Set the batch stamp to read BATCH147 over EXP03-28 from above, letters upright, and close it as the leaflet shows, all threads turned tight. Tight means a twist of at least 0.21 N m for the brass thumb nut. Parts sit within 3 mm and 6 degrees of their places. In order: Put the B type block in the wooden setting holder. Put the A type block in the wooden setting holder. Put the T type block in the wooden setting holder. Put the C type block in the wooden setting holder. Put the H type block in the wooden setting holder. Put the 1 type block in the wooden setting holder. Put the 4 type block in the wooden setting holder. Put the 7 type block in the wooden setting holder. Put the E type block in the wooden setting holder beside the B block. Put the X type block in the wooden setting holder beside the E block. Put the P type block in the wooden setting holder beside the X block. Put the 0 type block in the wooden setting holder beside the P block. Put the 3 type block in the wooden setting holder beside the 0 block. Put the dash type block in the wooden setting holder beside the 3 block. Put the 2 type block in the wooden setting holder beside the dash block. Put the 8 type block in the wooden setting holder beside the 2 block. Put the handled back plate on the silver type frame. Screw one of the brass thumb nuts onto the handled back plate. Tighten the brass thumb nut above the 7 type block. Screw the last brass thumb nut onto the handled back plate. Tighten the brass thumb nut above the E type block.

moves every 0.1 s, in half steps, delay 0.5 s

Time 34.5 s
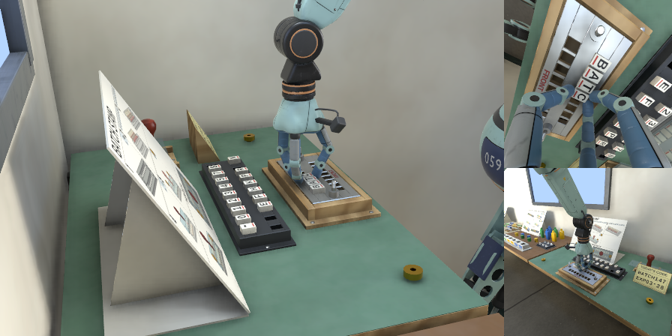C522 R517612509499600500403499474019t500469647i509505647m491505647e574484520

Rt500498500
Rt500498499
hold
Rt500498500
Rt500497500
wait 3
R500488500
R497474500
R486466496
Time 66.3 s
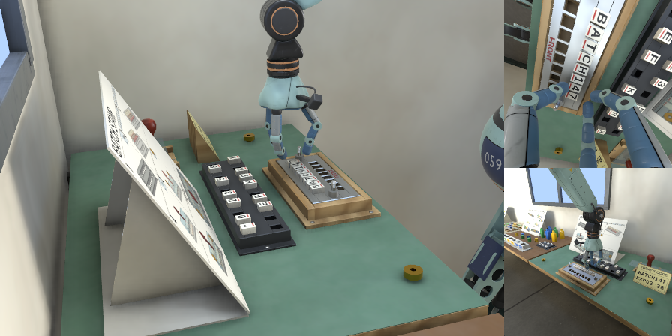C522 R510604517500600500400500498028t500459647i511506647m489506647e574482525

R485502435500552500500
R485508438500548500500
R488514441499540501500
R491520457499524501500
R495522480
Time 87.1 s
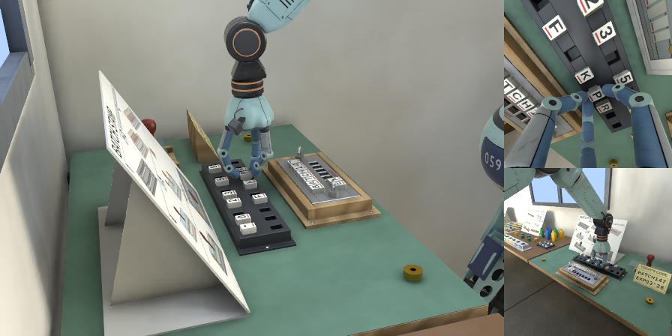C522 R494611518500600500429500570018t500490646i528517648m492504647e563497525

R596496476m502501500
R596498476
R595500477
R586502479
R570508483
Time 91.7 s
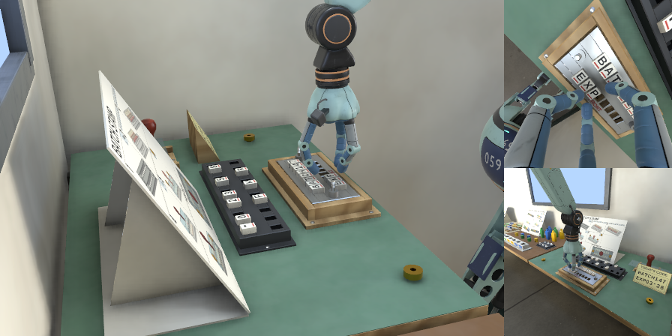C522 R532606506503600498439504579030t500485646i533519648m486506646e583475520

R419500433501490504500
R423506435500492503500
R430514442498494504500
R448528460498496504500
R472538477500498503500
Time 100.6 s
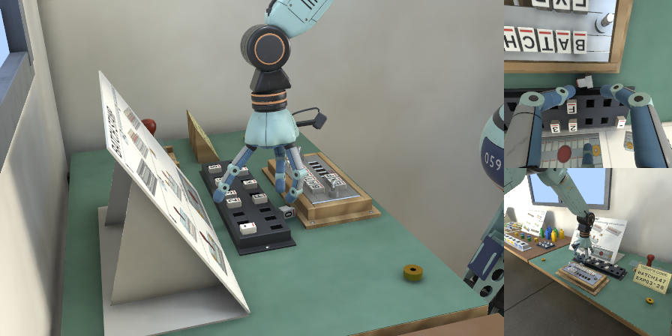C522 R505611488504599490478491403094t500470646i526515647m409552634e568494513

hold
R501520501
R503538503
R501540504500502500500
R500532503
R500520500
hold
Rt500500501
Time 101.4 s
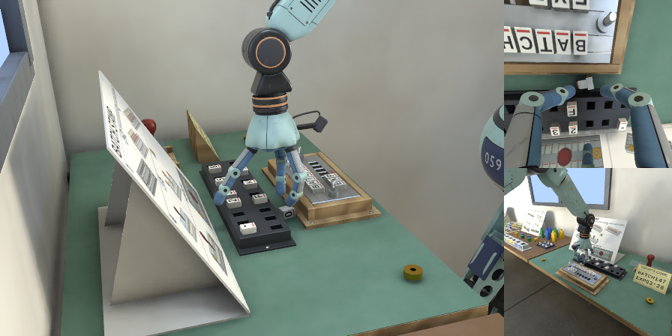C522 R505615489503599490477491403094t500470646i526515647m409552634e566496513

hold
Rt500501501
Rt500502501
Rt500502500i498499501
Rt500503501
Rt500503500i497499500
Rt500503501i496498500
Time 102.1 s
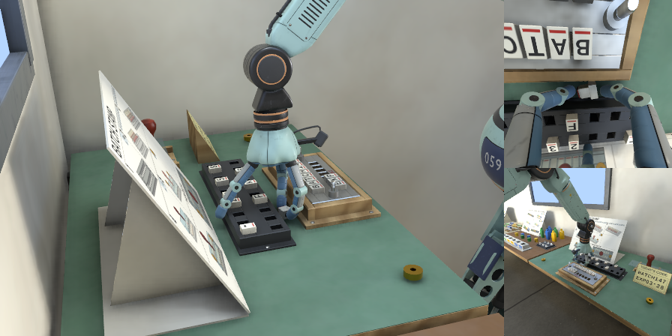C522 R505619489503599490477491403094t500470647i526515647m409552634e565498513

Rt500504500i496498499
Rt500505499i496498499
Rt500507498i497498499
Rt500507498i496497499
Rt500506498i497496499
Ri497494498
Rt500503498
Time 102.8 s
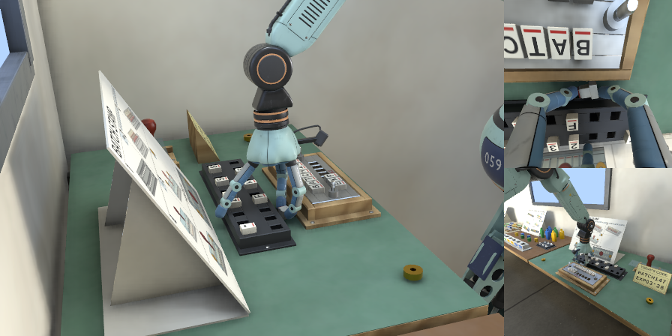C522 R505619489503600491477492403088t500475648i522513647m409552634e565498513

Rt500501499
Rt500500499
hold
hold
hold
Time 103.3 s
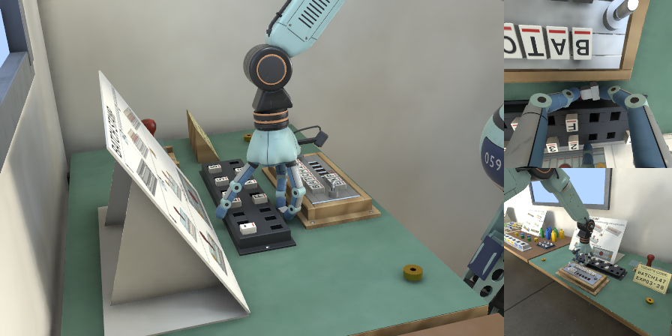C522 R505620489503599490477491403085t500478647i521514647m409552634e565498513

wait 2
R500498500
R500494500
R500488500
R501484501
R501482501
R500480500
hold
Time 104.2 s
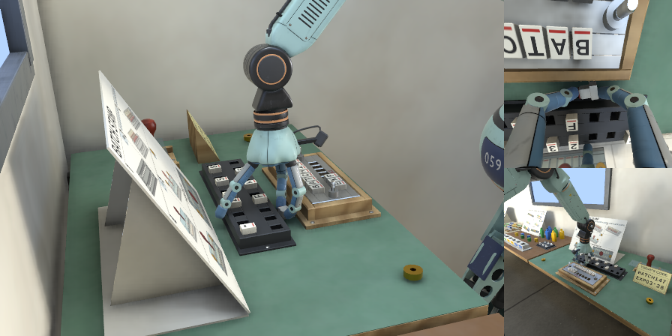C522 R505619489503599490477491403086t500476646i521512647m409552634e565498513

R501496499
hold
R500500500
hold
hold
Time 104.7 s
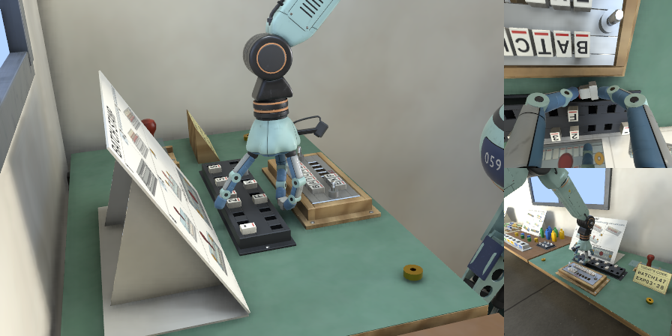C522 R505615489503599490477491403086t500476646i521512647m409552634e566496513

R503484497500498500500
R512470492500494500500
R534470478500490500500
R554480465499484499500
R571490453500480497500
R579496448500478497500
R582502448500478497500
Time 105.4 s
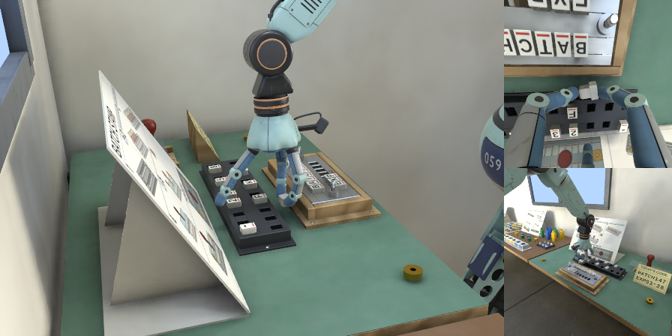C522 R506611488503599490479491403086t500476646i521512647m409552634e568493513

R579508451499478496500
R557526462499482496500
R537542475500486497500
R518542487
R506532498
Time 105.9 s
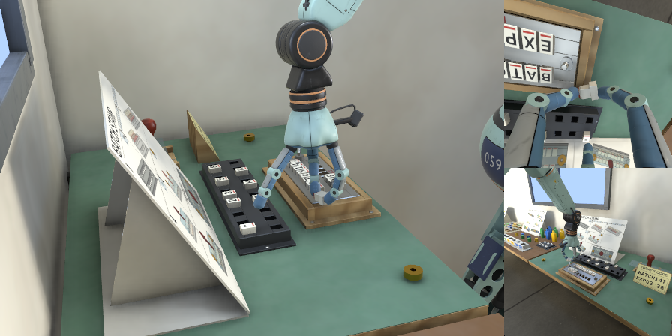C522 R523609477506599491495491401086t500476646i521512647m409552634e576486509

R500518500
hold
hold
R500498500500498500500
hold
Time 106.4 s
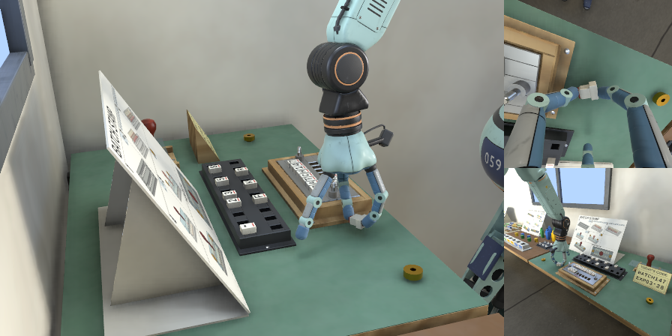C522 R535618470509599492507491401086t500476646i521512647m409552634e577488502

R500500500
Rt500502500i498499500
R500504500t500504500i497498500
R500508500t500506500i496498500
Rt500507500i495496499
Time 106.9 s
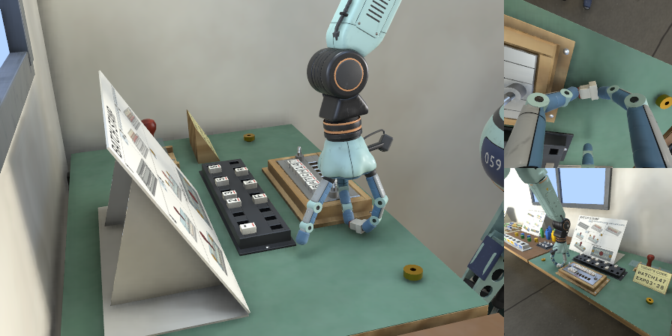C522 R535618470509599492508491401086t500476646i521512647m409552634e577488502

R500502500t500507499i494494498
Rt500506498i494491496
Rt500505496i494489495
Rt500504495i495488495
Rt500503494i496487495
Rt500495496i503494497
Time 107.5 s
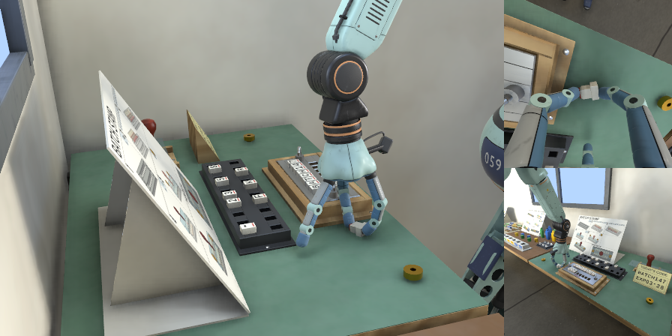C522 R535619470509599492508491401085t500478648i520514648m409552634e576489502

Rt500490498i506499498
Rt500488501i508505499
Rt500488504i509512501
Rt500499503i503508502
Rt500504504i498503502
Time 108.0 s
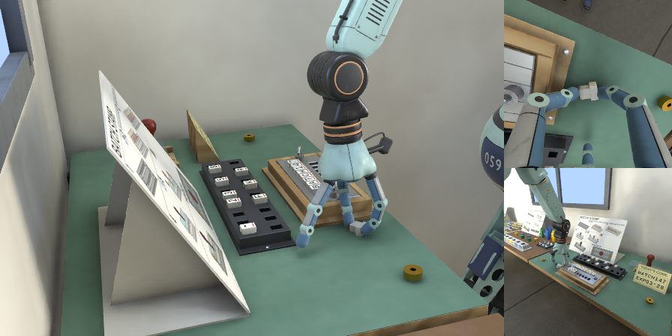C522 R535620470509599492508491401085t500476646i520511646m409552634e576489502

Rt500509503i496498501
Rt500511503
Rt500513500
Rt500509497
Rt500500496
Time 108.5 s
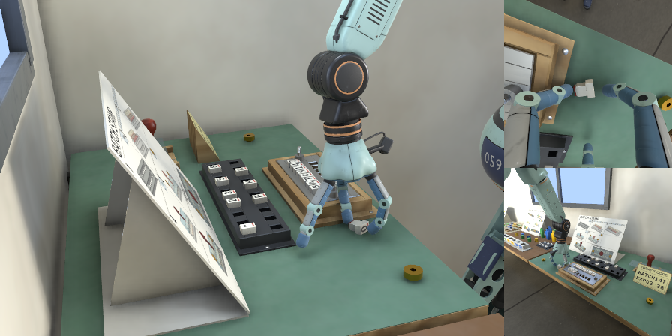C522 R535619470509599492508491401099t500466646i529518646m409552634e576489502

Rt500491497
Rt500491496i499499500
Rt500490500
R500498500t500496501i500499500
R504486499500494500500t500499503i501500500
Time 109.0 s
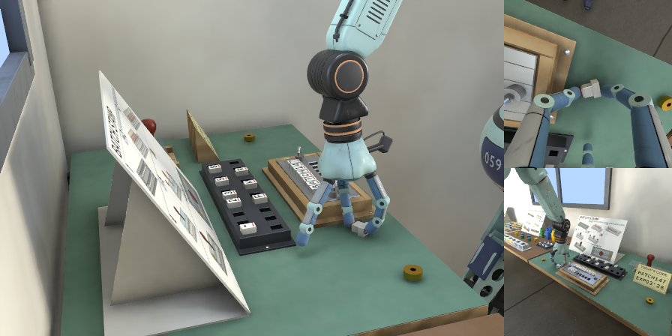C522 R535619470509599492508492401087t500480648i526516647m409552634e576489502

R509476498501484501500
R507480496501462501500
R506490498503440503500
R503494497502430506500
R504494499502430506500
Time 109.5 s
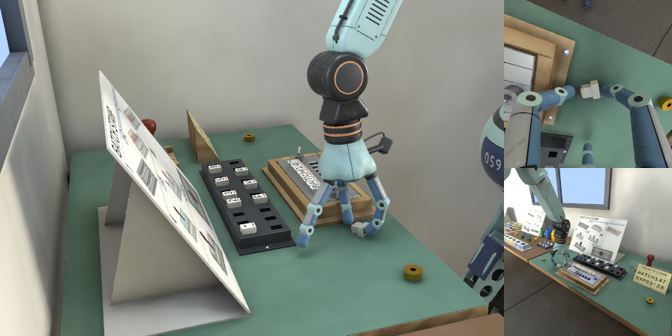C522 R535619470509599492508491401094t500468645i525515647m409552634e576489502

R506496498501428504500
R506496498501428504500
R506496498500430506500
R506494498500430506500
R506494498498430504500
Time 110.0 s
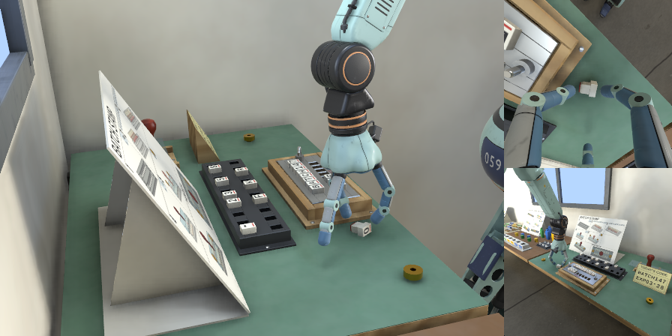C522 R537615469509600497547493412094t500470647i526515647m409552634e579486501

R506494498497428505500
R506496500497428505500
R507496499497432503500
R513492496499452501500
R516486494499476501500
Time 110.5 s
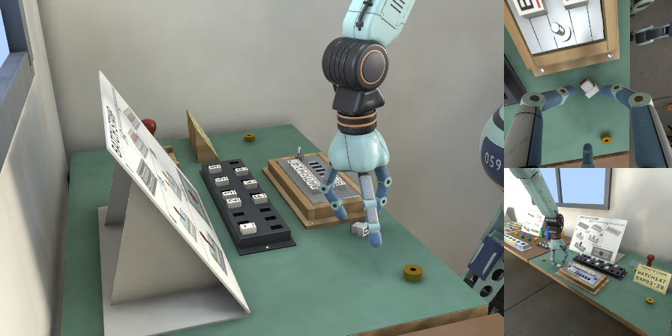C522 R538614469504600502592497462094t500470647i526515647m409552634e582484499

R512490495499492501500
hold
hold
hold
Rt500504500i497498500
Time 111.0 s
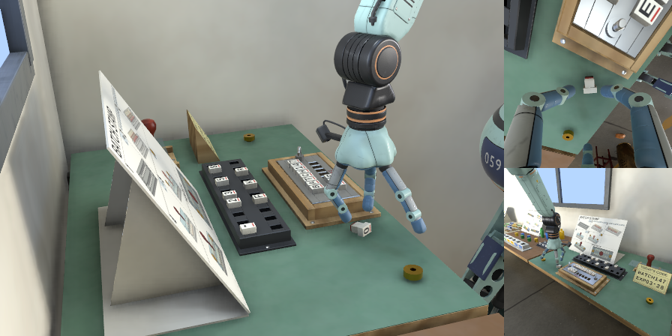C522 R541612468500600501597500522094t500470647i526515647m409552634e584482500

hold
hold
hold
hold
hold
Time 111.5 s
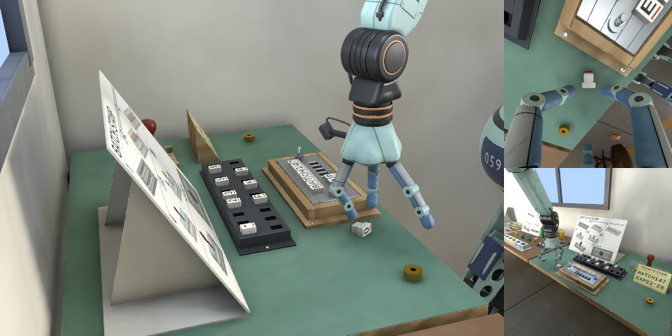C522 R542611467500600500597500526094t500470647i526515647m409552634e586480500

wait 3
R503518500500498500500
R504536499
R504542499
R500532500
R500518500
R500506500
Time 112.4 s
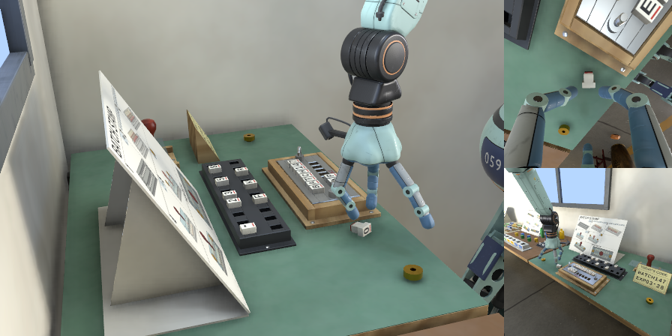C522 R542611467500600500597500526089t500473647i523514647m409552634e586480500

hold
hold
hold
Rt500501501i499499501
hold
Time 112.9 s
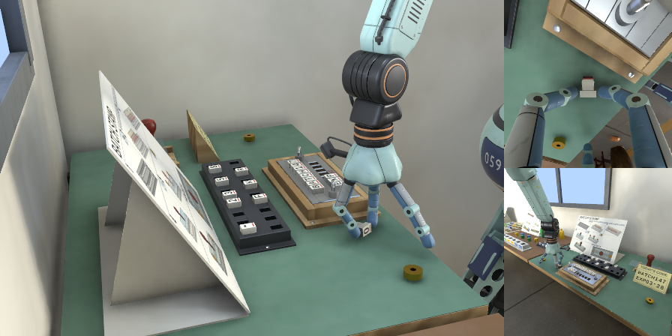C522 R543619467500600500596500527089t500474647i523514647m409552634e582485497

hold
Rt500503500i498499500
hold
Rt500503500i498499500
Rt500504499i498499500
hold
Rt500503499i498499499
Rt500503499i497498499
Rt500504499
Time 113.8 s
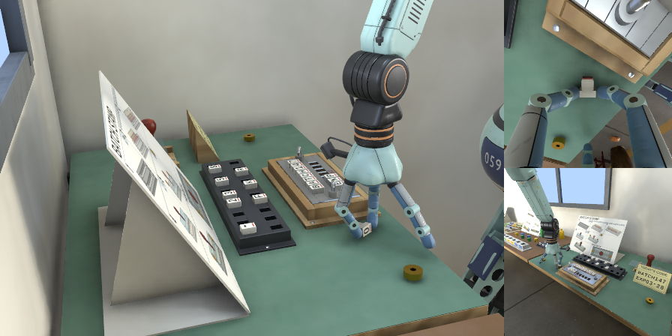C522 R543619467500600500596500527086t500477648i521512648m409552634e582485497

Ri498497499
hold
hold
Rt500502499
hold
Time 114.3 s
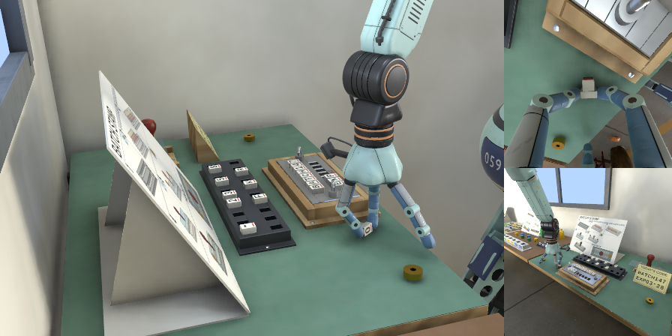C522 R543619467500600500596500527082t500480647i519512647m409552634e582485497

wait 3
R500496500
R500492500
R500488500
R500484500
R500480500
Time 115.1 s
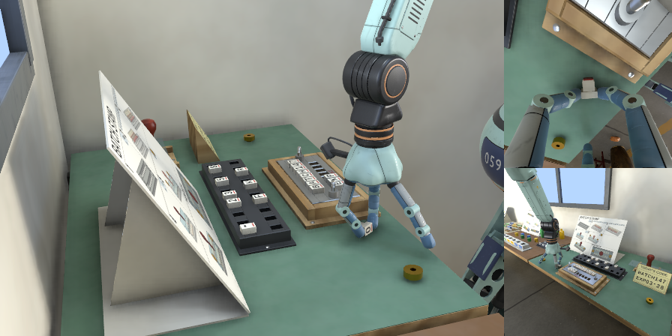C522 R543619467500600500596500527082t500481647i520512648m409552634e582485497

R500482500
R500490500
R500496500
hold
hold
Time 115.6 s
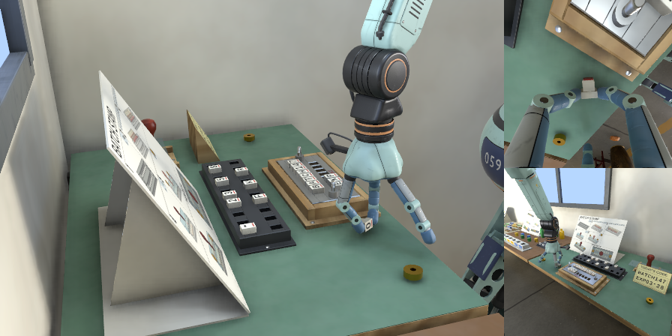C522 R543617467500600500596500527082t500481647i520512648m409552634e583484498

R500486503499510499500
R501472507497524497500
R501472513497546497500
R502480517495566497500
R502488520492574497500
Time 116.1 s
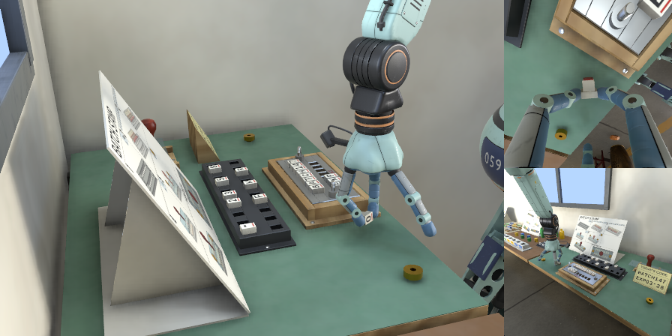C522 R543614467500600500596500527082t500481647i520512648m409552634e585482499

R502490523492576497500
R503494524492574497500
R503498524492574500500
R503500524493576501500
R503500527493576501500
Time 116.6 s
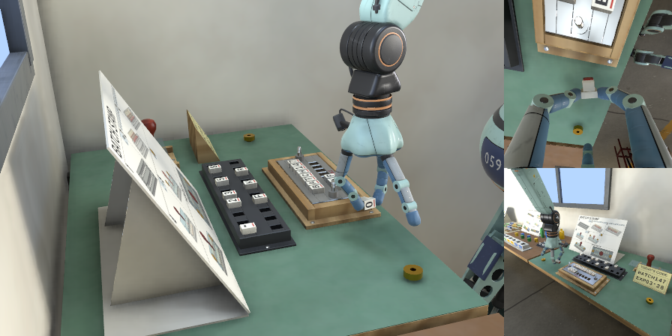C522 R543609470501600496599498487082t500481647i520512648m409552634e587478503

R504500526493574504500
R503500524494574505500
R503500524494574505500
R503500524494574505500
R504500523497570505500
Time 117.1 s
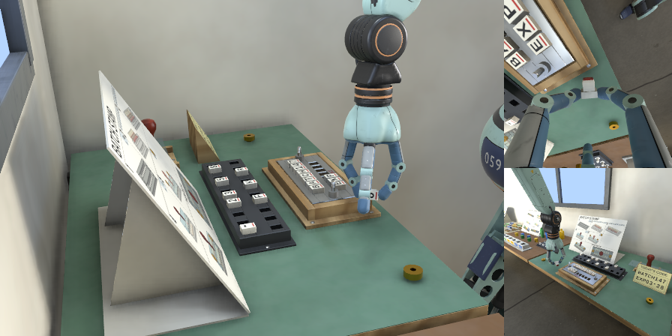C522 R544608477496599489565494425082t500481647i520512648m409552634e589474508

R505500520498564507500
R503500519498560507500
R500500518500560506500
R500500518500560506500
R502500520501566507500
